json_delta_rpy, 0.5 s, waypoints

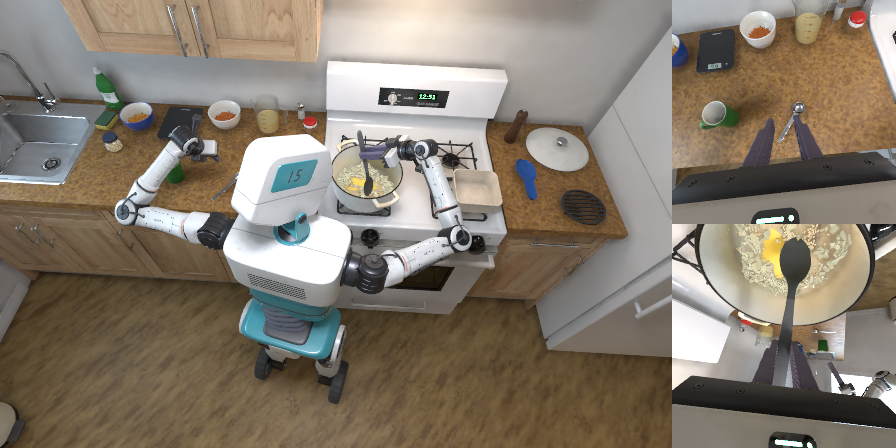R 543 -101 1170, 25 79 -56, -95 30 0, 23. L 381 448 1131, 48 13 -87, 26 -97 0, 36. Base. Camera -465 -267 2216, 54 14 -83, 29 -96 2

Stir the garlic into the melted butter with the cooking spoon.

{"right": {"position": {"x": 42.1, "y": 89.8, "z": 2.0}, "rotation": {"roll": -0.1, "pitch": -0.9, "yaw": 0.3}, "grip": 0.01}, "left": {"position": {"x": -0.4, "y": -0.5, "z": -0.3}}, "base": {"forward": -0.1, "left": 0.0, "turn_left": 0.0}}
